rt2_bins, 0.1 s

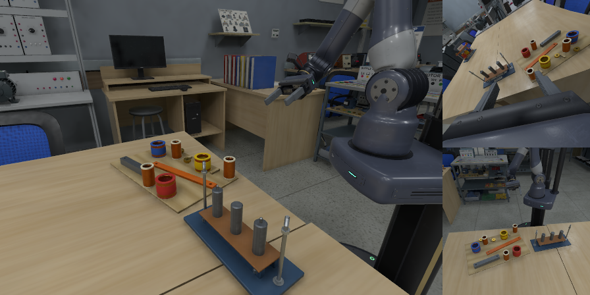R 347 -103 1005, 74 51 -44, 48 -86 -18, 80. Base. Camera 540 636 1160, -2 -92 -39, -100 2 1

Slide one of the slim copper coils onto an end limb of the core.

0 140 135 117 122 131 123 126 128 128 128
